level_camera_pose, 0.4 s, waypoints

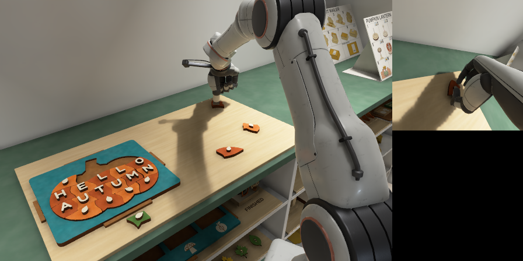R 70 480 1055, 2 100 9, 16 -9 98, 5, tips 24 47 155, 26 85 157, 9 62 105, -14 57 94, -30 55 84. Base. Camera 1313, -1 50 86, 100 3 0
R518620514502600509516491598005t500500500i500500500m500500500r500500500l500500500 B500500500

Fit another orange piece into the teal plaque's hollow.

R518622514501600509515491598005m500500499
